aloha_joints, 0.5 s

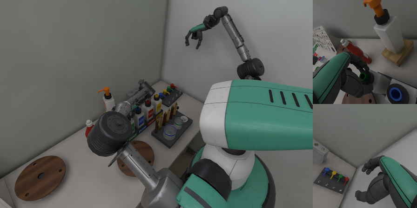R joints 149 66 -102 66 95 -92 0, 517 -493 460, 0 0 -100, 100 -1 0, 53, tips 15 13 124, 24 80 126, 7 81 125, -10 40 66, -22 39 59. L joints 127 11 -115 90 86 -93 125, 541 36 188, 1 0 -100, -62 -79 -1, 35, tips 15 -20 125, 24 -69 126, 6 -72 125, -10 -40 66, -21 -39 59. Torso joints 209. Base. Camera 97 348 800, 45 -57 -69, -74 -67 7
[2.217, 0.189, -2.010, 1.570, 1.509, -1.621, 2.176, 0.37, 0.015, -0.020, 0.125, 0.024, -0.069, 0.126, 0.006, -0.072, 0.125, -0.010, -0.040, 0.066, -0.021, -0.039, 0.059, 2.601, 1.151, -1.782, 1.156, 1.652, -1.597, 0.004, 0.55, 0.015, 0.013, 0.124, 0.024, 0.080, 0.126, 0.007, 0.081, 0.125, -0.010, 0.040, 0.066, -0.022, 0.039, 0.059, 0.209, 0.000, 0.000, 0.000]

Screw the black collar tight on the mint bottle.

[2.230, 0.508, -1.997, 1.877, 1.266, -1.160, 1.491, 0.18, 0.016, -0.032, 0.123, 0.023, -0.064, 0.125, 0.006, -0.067, 0.124, -0.010, -0.040, 0.063, -0.020, -0.039, 0.056, 2.597, 1.152, -1.783, 1.157, 1.652, -1.594, 0.005, 0.55, 0.015, 0.013, 0.124, 0.024, 0.080, 0.125, 0.006, 0.082, 0.125, -0.010, 0.040, 0.066, -0.021, 0.039, 0.059, 0.210, 0.000, 0.000, 0.000]
